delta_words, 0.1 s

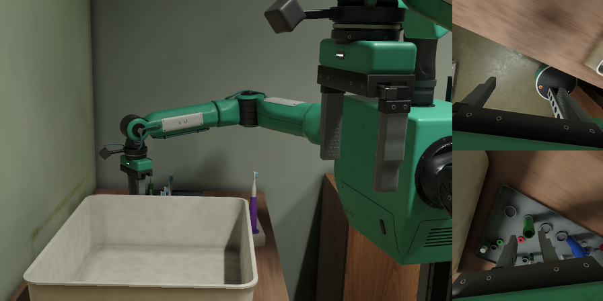R -251 501 1509, 2 100 0, -61 1 79, 37. L 134 132 526, 0 100 0, -23 0 97, 110. Base. Camera 606, 1 23 97, 100 -2 0

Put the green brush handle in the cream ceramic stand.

R left 2 away 1 tipaway 0 L right 1 tipaway 0 B500500500
